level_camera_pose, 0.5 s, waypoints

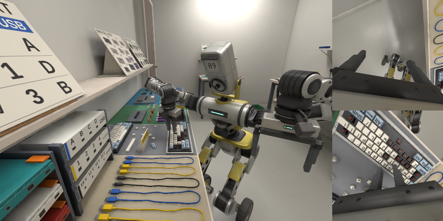R 16 368 718, 9 99 11, 76 0 -65, 26. L 304 285 355, 0 100 0, -82 0 57, 110. Base. Camera 1239, -1 35 94, 100 4 0
R504592429509599511576500435026 L576571339500600500418500557110 B500500500

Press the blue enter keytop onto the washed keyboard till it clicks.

R490595422483599502490501401026 L576572339
